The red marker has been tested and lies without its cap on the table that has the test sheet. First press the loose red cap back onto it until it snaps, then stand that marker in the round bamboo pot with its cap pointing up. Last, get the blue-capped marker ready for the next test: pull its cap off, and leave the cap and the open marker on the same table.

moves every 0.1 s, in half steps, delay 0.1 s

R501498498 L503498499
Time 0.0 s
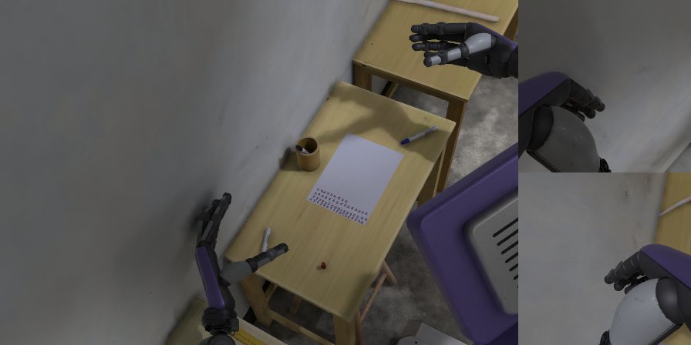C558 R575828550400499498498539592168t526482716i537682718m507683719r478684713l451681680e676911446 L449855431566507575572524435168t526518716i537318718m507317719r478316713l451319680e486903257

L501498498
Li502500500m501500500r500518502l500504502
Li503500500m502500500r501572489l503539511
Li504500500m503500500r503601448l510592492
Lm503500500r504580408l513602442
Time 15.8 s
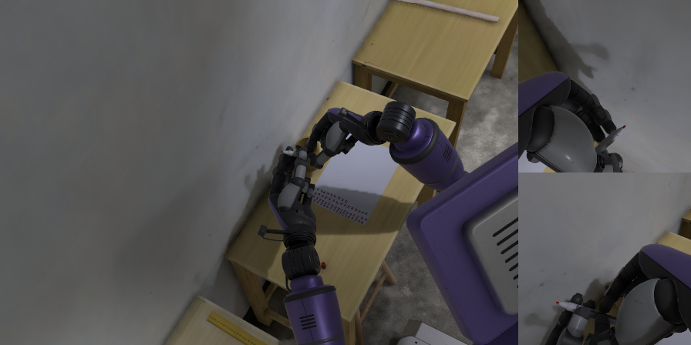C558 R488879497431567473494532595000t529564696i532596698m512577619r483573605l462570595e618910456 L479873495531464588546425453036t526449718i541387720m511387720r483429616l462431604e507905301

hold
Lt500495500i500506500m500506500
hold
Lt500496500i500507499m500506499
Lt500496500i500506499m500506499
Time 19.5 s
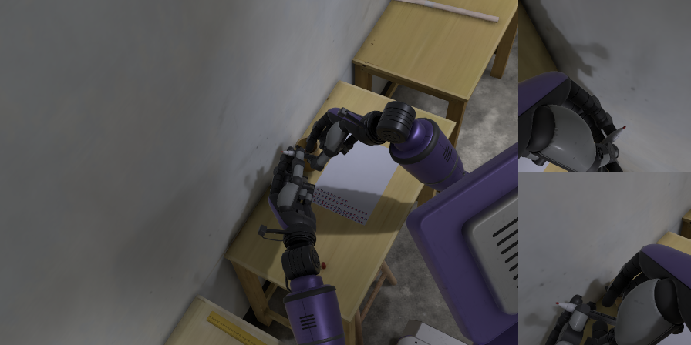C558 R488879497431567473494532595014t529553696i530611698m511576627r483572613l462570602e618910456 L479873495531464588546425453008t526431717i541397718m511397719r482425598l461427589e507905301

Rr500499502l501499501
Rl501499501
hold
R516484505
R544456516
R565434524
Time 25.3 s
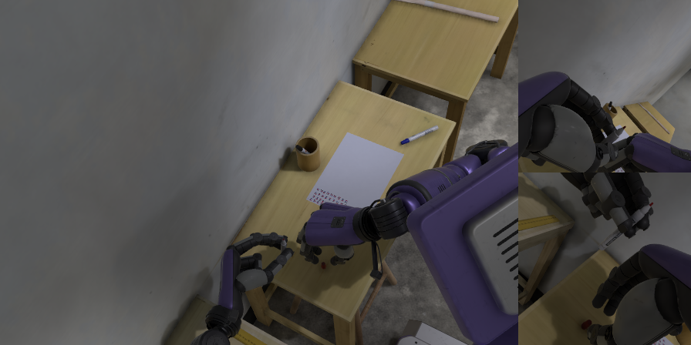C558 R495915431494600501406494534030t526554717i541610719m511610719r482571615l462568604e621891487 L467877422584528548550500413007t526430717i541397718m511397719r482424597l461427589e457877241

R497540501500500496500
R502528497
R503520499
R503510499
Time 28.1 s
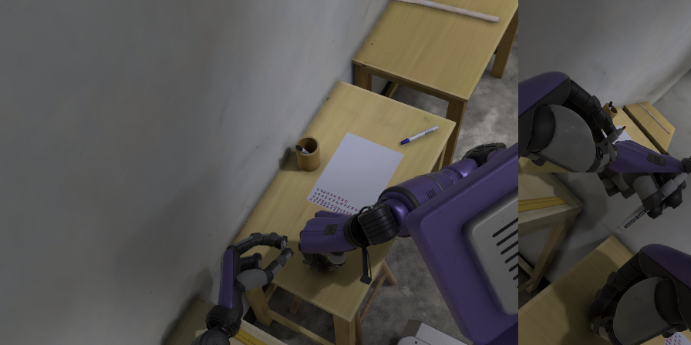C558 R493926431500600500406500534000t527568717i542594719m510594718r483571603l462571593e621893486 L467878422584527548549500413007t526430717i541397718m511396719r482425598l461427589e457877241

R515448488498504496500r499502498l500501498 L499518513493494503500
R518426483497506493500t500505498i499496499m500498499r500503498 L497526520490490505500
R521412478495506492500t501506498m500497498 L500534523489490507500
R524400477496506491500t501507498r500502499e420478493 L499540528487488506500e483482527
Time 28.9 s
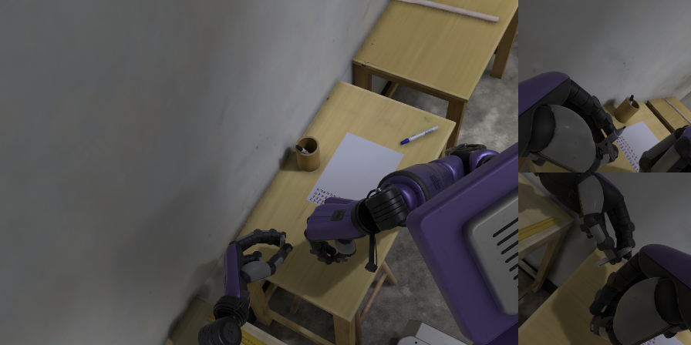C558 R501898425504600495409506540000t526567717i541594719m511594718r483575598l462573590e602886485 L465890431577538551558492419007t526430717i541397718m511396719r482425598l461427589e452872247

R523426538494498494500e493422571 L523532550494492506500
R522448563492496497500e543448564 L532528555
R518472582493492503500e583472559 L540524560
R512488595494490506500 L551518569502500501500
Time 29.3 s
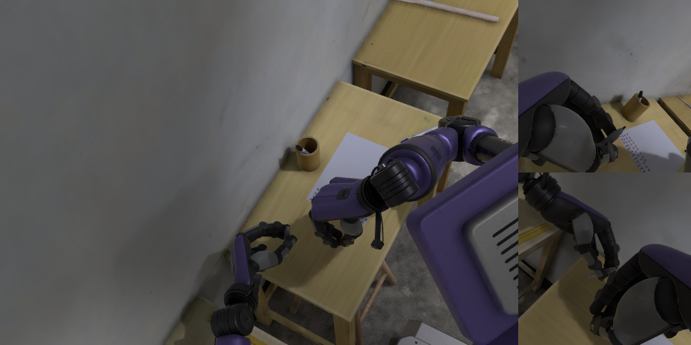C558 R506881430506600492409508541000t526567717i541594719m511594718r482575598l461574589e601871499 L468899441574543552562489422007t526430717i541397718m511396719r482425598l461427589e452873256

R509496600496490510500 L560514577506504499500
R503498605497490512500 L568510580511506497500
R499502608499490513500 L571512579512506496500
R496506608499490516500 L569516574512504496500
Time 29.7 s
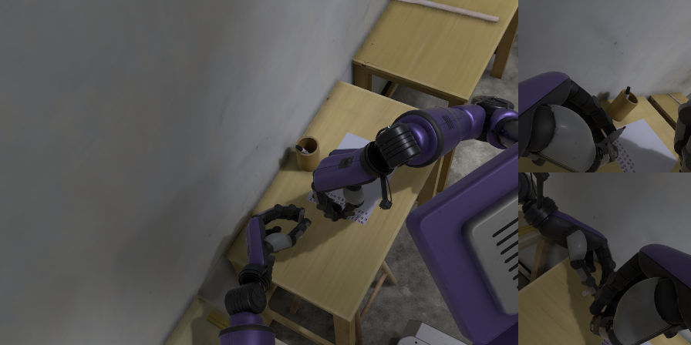C558 R507879453502599490405505531000t526567717i541594719m511594718r482575598l461574589e624867510 L481903459577539550557491419007t526430717i541397718m511396719r482425598l461427589e458878272

R495514603499490516500 L563520565512504496500
R494520593502490515500 L554524553514504497500
R490528574503492514500 L545528537512504496500
R488540542503496511500 L533528523509502496500
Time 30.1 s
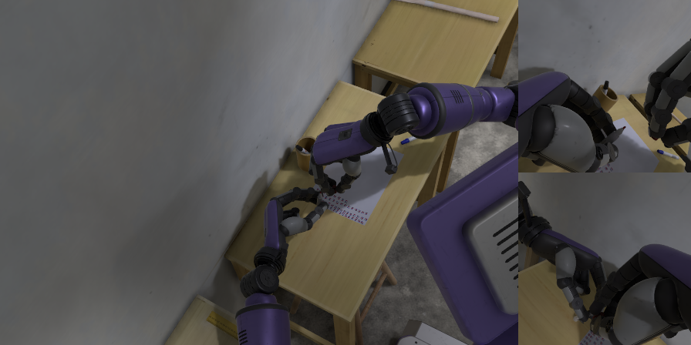C558 R506882472496599488403498523000t526567717i541594719m511594718r482575598l461574589e647861515 L493906472582532548552496414007t526430717i541397718m511396719r482425598l461427589e470886288

R488540516 L521522511507500497500
R494524501503502507500
L504500500
L501496498e498494511
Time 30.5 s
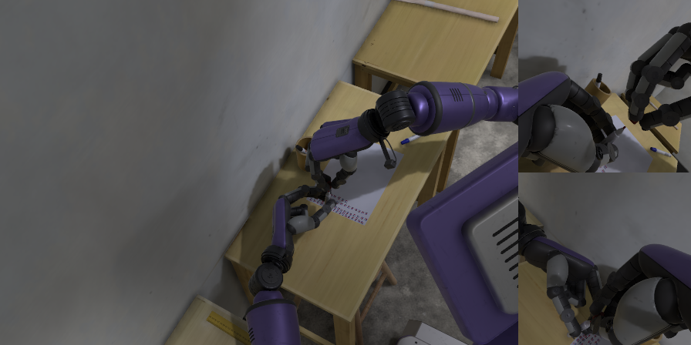C558 R502889480491599489402493519000t526567717i541594719m511594718r482575598l461574589e653863514 L499912477584527546548500412007t526430717i541397718m511396719r482425598l461427589e478892293

R503498499502502501500 Le500494512
hold
hold
R499508497
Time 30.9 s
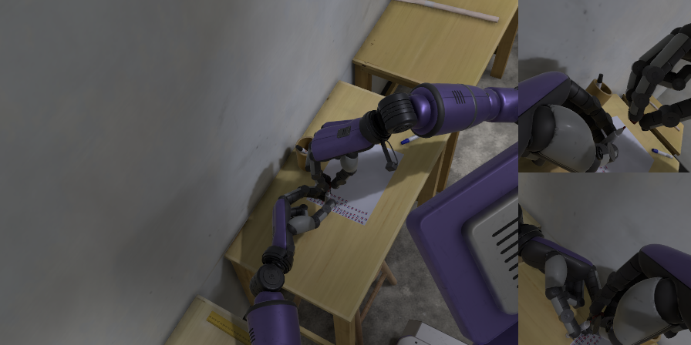C558 R502889480489599490402491519000t526567717i541594719m511594718r482575598l461574589e654863514 L499912477584527547549500413007t526430717i541397718m511396719r482425598l461427589e477891292

R498516496t500512496i499493498m500495498r500500501l501499501 Lt501481493m500510496
R499522497t501518494i498491497m500492497
R499520497i498491497 Lt500482494i499508498
R499518497r500501499l501500500 Lt500483494m499509497
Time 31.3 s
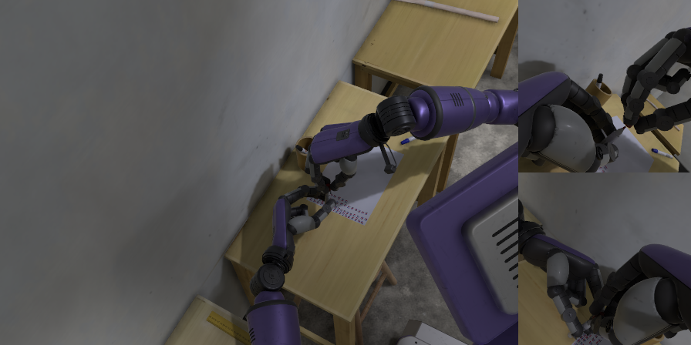C558 R502893480490599490402492519000t526569717i542593719m511594719r482575599l461573590e654864513 L499912477584527547549500413007t526431717i541397718m511396719r482425598l461427589e477891292

R499518497m499492496l501500499
R501520498i497490497
R501520498
R499516497
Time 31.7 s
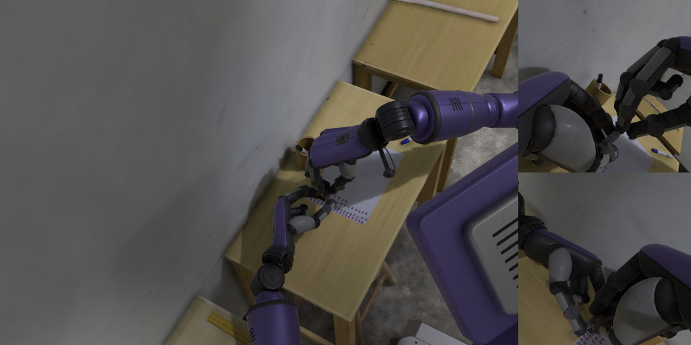C558 R501897479490599490402492519000t526569717i542593719m511593718r483575598l461573589e655866512 L499912477584527547549500413008t525431717i541397719m511396719r482425598l461427589e477891292

R499514497
R501518498 L503496499
R501522498
R501528498t503517494 Lt501485495m500510496
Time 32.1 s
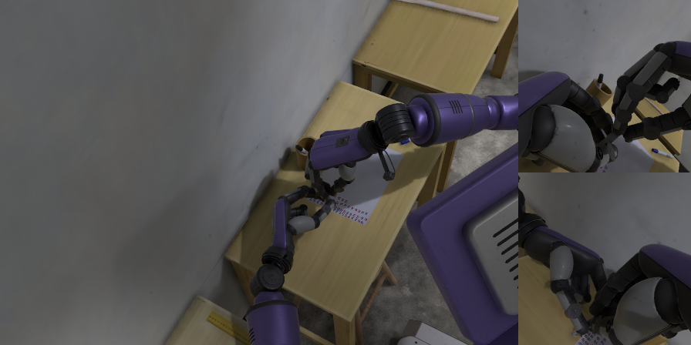C558 R501899479489599490402491519000t525569716i541593720m511591717r483576598l461573589e656867511 L499912476584527547549500413007t525430716i541397719m510396719r482425598l461427589e477891292

R502532497
R502538497
R502542497
hold
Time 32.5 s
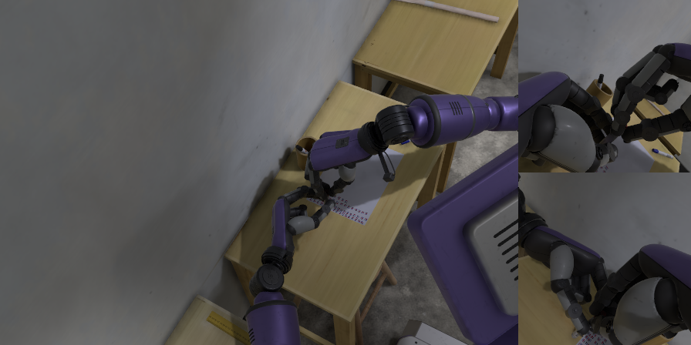C558 R500900479488599490402490519000t525569716i541593720m510590717r483575598l461573589e656868510 L498912476584527548549500413007t525430716i541397719m511396719r482425598l461427589e477891292

hold
hold
hold
R503518499
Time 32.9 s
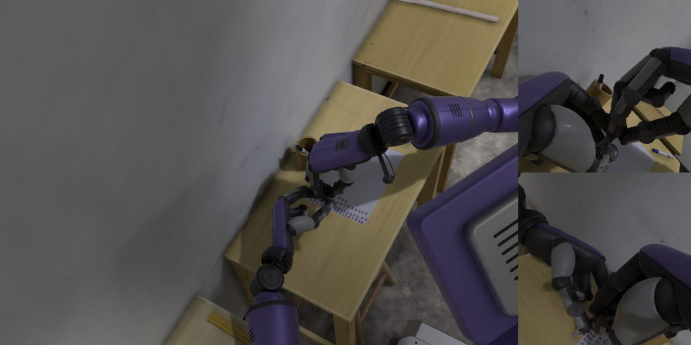C558 R500902479488599490402490519000t525570716i542595720m510585714r483576598l461573589e656868510 L498912476584528548549500413007t525430716i541397719m511396719r482425598l461427589e477891292

R504512500
R504504500
R504498500
R503496499
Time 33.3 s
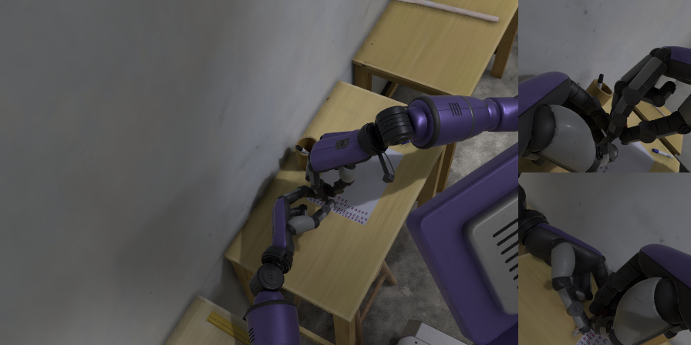C558 R501901479489599490402491519000t525570716i542595720m510586714r483576598l461573589e656868510 L498912477584528547549500413007t525430716i541397719m511396719r482425598l461427589e477891292

R503492499
hold
Rt503510497i498490496m500501501
hold
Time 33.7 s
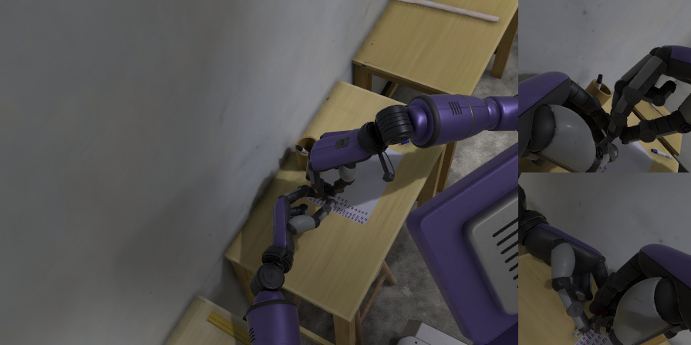C558 R501900479489599490402491519000t525571716i542596721m510586715r483576598l461573589e656867511 L499911477584527547549500413007t526430716i541397719m511396719r482425598l461427589e477891293

hold
R501500498t502507498i498493498
R499502497t501502499i499498499
R497502498t500499500i500501500m500501500l500500501
R497498498t500498500i500502500m500503500l500500501
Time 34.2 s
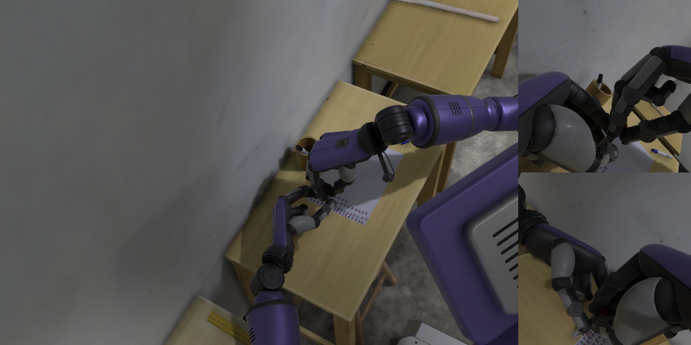C558 R501901479489599490402492519000t525570716i543596720m510586715r483576598l461573589e656868511 L499912477584527547549500413007t526430716i541397719m511396719r482425598l461427589e477891292

R498494499t500498500i500503500m500505501l501500500
R500490500t500496500i500504500m500506501l501500500
R500488500t500496501i500508500m501513504r500496505l501497506
R503488499t501497501i499504499m501515504r500498505l501498506
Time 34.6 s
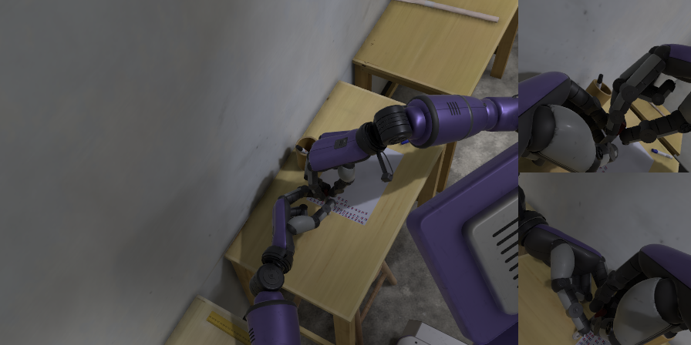C558 R500900479489599490402492519002t525566716i543600720m510589715r483576598l461573589e655868511 L499912477584527547549500413007t526430716i541398719m511396719r482425598l461427589e477891292

Rt501498501i498501499m501509503r500497511l502496506
R503496499i499498500m501506503r500499507l502498507
Rt501499500r500499504l501499507 Lt502485495m499510495
Ri500499500m500504502r500500504l500501505
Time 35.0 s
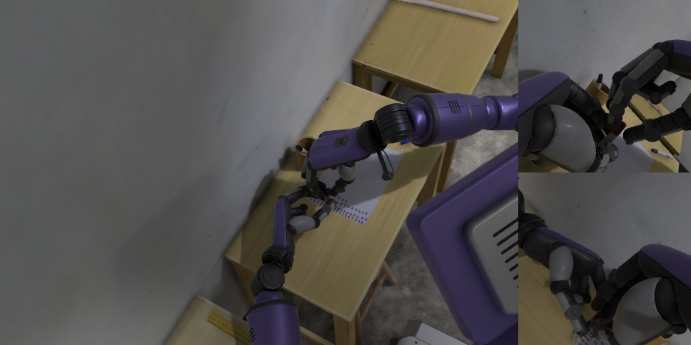C558 R500899479489599490402491519014t526562717i542603720m511601718r483571609l462568598e654867511 L499912477584527547549500413007t526430716i541398719m511396719r482425598l461427589e477891292

Rt500504500i500495499m500498501r500499506l501500504
Rt500504500i500494499m500496500l501500502
Rt500504500i500495500m500495500
Rt500503500i500496500m500495500
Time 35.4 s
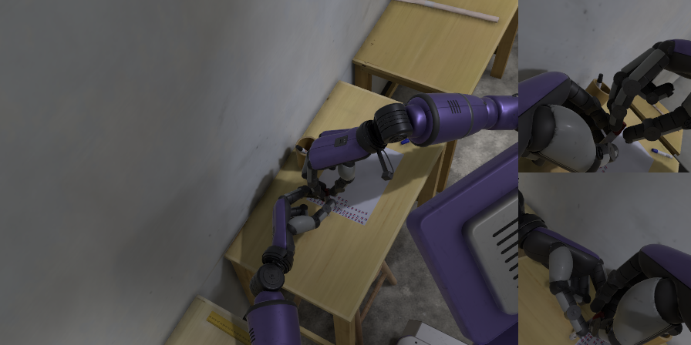C558 R500899479489599490402491520009t526564717i542599719m511600719r483571614l463568604e654867511 L499912477584527547549500413007t526430716i541398719m510397719r482425598l461427589e477891292

Rt500498500i500496500m500495500
Rt500499500m500499500
Rt500503499i499500500m500500499r500500498l500500498
Rm500500499r500501496l500501496
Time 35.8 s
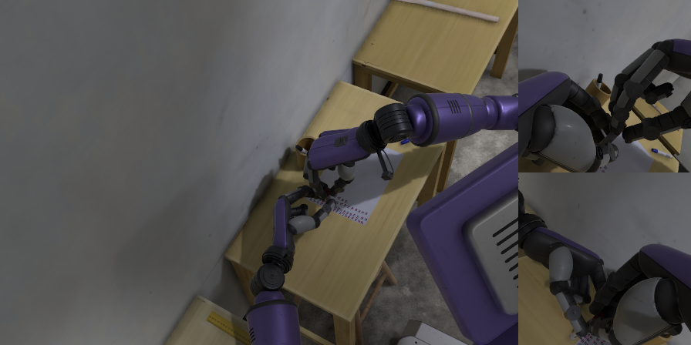C558 R500899479489599490402491519004t526564718i542594719m511595720r483570615l463568604e654867511 L499912477584527547549500413007t526430717i541398719m510397718r482425598l461427589e477891293

Ri499500499m500499499r500500495l501501496
Ri500498499r500501496l501501496
Rr500501497
hold
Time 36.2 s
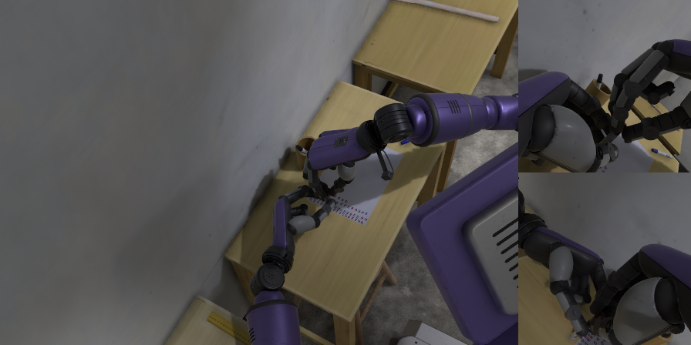C558 R500899479489599490402491519003t526566717i541595719m511596719r483571610l463570599e654867511 L499912477584527547549500413007t526430716i541398719m510397718r482425598l461427589e477891293

hold
Lt500493498i499504499m500505498
Lt499500500i500501500m500501500l500500501
Lt500501500i500499500m500499500l500500501
Lt500502500i500497500m500497500l501500500
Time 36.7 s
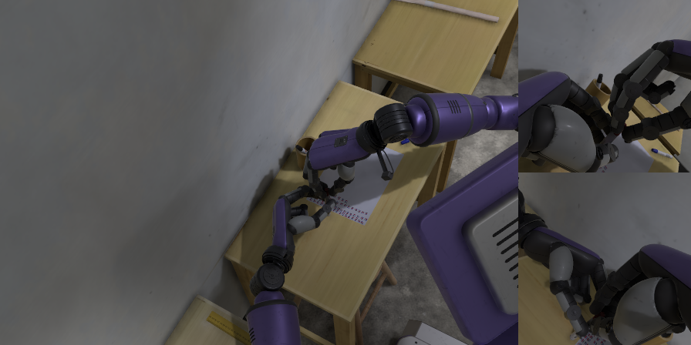C558 R500899479489599490402492519003t526566717i542595719m511596719r483572609l463570598e654867511 L499912477584527547549500413008t526431717i541397719m510397719r482425598l461427589e477891293

Lt500503500i500496500m500496500l501500500
Lt500512500i500491500m500492500r500501503l501501503
Lt500513500i500491500m500493500r500500506l502505505
Lt500510500m500497500r500502506l501502505
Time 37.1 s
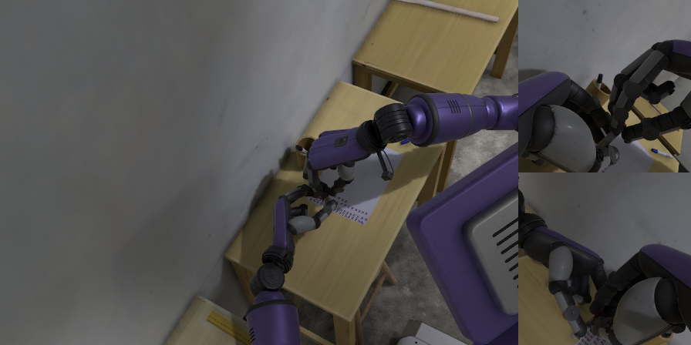C558 R500899479489599490402492519003t526566717i542595719m511596719r483572609l463570598e654867511 L499912477584527547549500413019t526437717i541392719m510391719r482425599l461427590e477891293

Li500499500r501506508l502504506
Lt501502500i501502500r501504507l501501509
Lr501503506
Lt500501501r500500504l501499505
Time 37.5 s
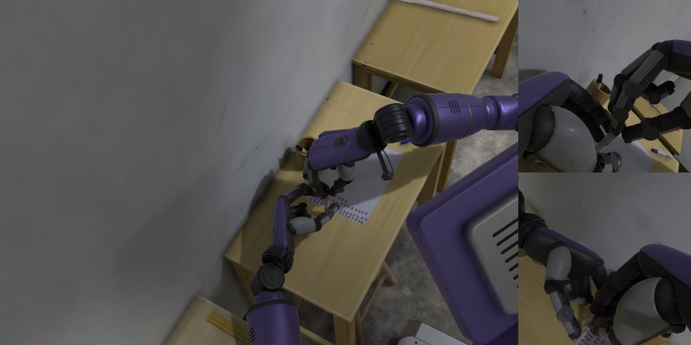C558 R500899479489599490402492519003t526566717i542595719m511596719r483572609l463570598e654867511 L499912477584527547549500413033t526447717i541387719m510388719r483430609l462433599e477891293

Lt500501501r500500503
R503498499 Lr499499503
L498494496
L489488491
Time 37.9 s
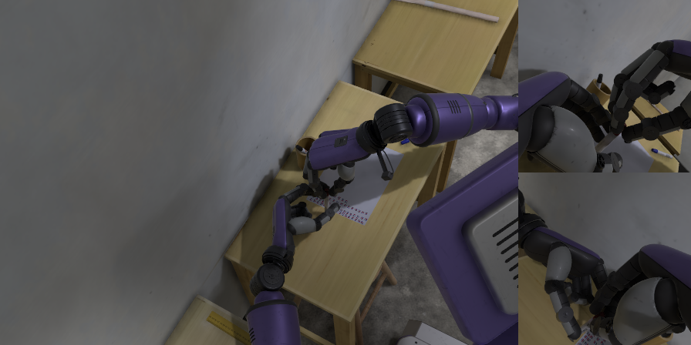C558 R500899479489599490402492519003t526566717i542595719m511596719r483572609l463570598e654867511 L499912477584527547549500413034t526448718i542388719m510388719r483431614l463432604e477891293

R501488498 L478480486
R501472498i499499500r499500499l500500499 L468472480
R502448501500502500500 L459464475i499501501
R503424507502504501500 L452462470
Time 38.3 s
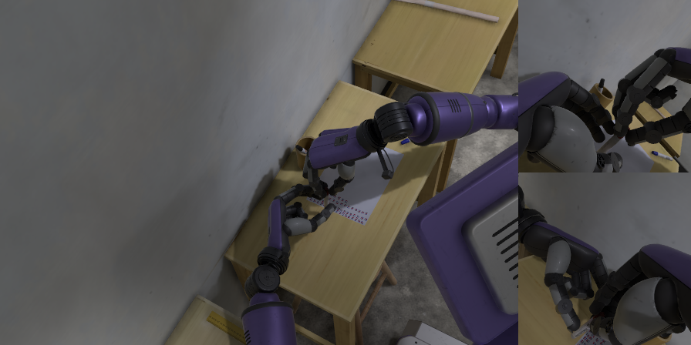C558 R500896479489599490402491519003t526566717i542595719m511596719r483571608l463570598e654866512 L495908474584527548550500413034t526448718i542388719m510388719r482430615l463432604e475890290

R501412522505514503500 L463452477502504504500e473476502
R499416539509526508500 L479440485503506511500e467466512
R498426556511538512500 L503428499503510518500
R498430564513544513500 L522428509501514524500
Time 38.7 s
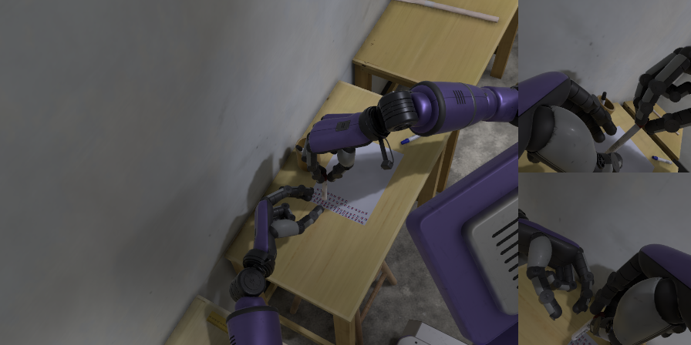C558 R499880484484599494405487530003t526566717i541595719m511596719r482571608l462570597e650863515 L487899469583530547548503412034t526448718i541389720m510388719r482430615l463432604e467885286

R495432568514546511500 L538430519503516525500
R492438570512546507500 L543436522505514526500
R490448576507548504500 L546438521505514526500
R489460582497548501500 L547436520505514526500e482450552
